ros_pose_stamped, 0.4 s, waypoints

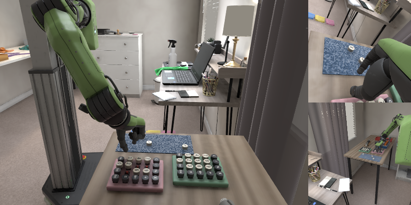R 304 -546 54, 0 10 -99, 59 81 8, 16, tips 15 25 124, 15 69 126, 6 43 74, -10 40 66. Base. Camera 335 -1141 434, 7 93 -37, 100 -7 1
pose: {position: {x: 0.3038, y: -0.5455, z: 0.0544}, orientation: {x: -0.308, y: -0.950, z: -0.048, w: 0.017}}
gripper: {position: 0.0163}
thumb: {thumb_x: 0.0145, thumb_y: 0.0248, thumb_z: 0.1242}
index: {index_x: 0.0153, index_y: 0.0689, index_z: 0.1256}
middle: {middle_x: 0.0063, middle_y: 0.0434, middle_z: 0.0736}
ring: {ring_x: -0.0099, ring_y: 0.0403, ring_z: 0.0657}
base: {forward: 0.0000, left: 0.0000, turn_left: 0.000}

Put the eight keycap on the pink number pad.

pose: {position: {x: 0.3427, y: -0.4256, z: 0.0359}, orientation: {x: -0.161, y: -0.986, z: -0.029, w: -0.023}}
gripper: {position: 0.0164}
thumb: {thumb_x: 0.0147, thumb_y: 0.0246, thumb_z: 0.1243}
index: {index_x: 0.0150, index_y: 0.0684, index_z: 0.1255}
middle: {middle_x: 0.0062, middle_y: 0.0435, middle_z: 0.0736}
ring: {ring_x: -0.0099, ring_y: 0.0404, ring_z: 0.0655}
